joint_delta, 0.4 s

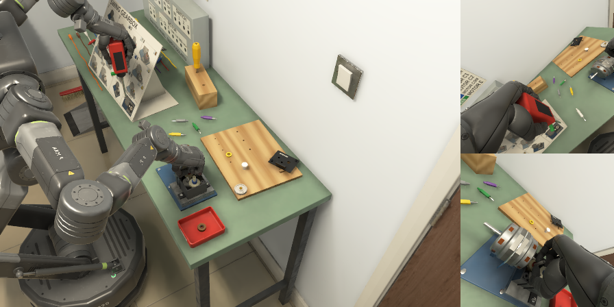R joints 49 87 -69 131 37 -54 62, 376 -346 63, 1 -4 -100, 100 -1 1, 2, tips 18 34 107, 19 57 108, 6 44 64, -10 42 58, -22 41 52. L joints 117 21 -85 132 80 -92 101, 320 0 284, 0 1 -100, -98 17 0, 36, tips 15 -19 124, 21 -70 125, 4 -70 125, -13 -68 121, -27 -67 109. Torso joints 286. Base. Camera 47 -1082 992, 37 58 -72, 86 -51 3

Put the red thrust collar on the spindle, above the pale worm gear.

R500500500500500500500512t500493500i499509500m500499507r500499504l500500503 L501500501499502499499485t502461486i499521493m501512496r501506498l500500500 B500500500
